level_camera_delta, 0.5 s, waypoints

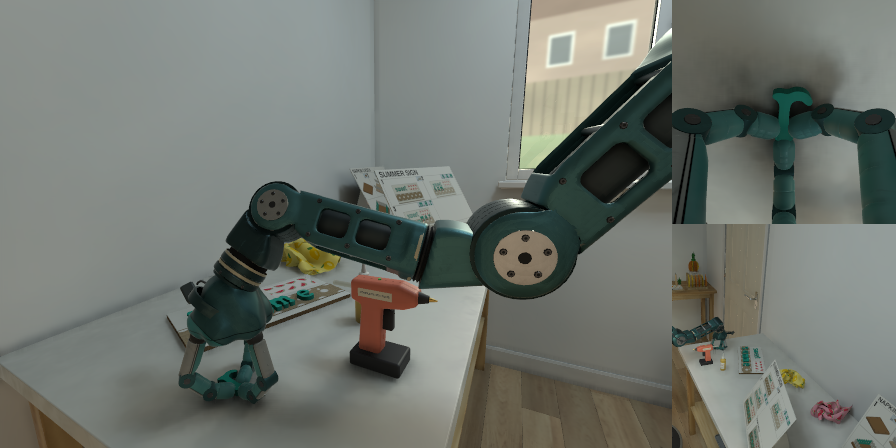R -134 289 365, 0 100 0, 91 0 42, 8, tips 0 -13 136, 11 6 136, -11 6 135. Base. Camera 287, -1 19 98, 100 3 0

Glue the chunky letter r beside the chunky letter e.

R499472507504500507492t500504497i494497496m504498498 B500500500
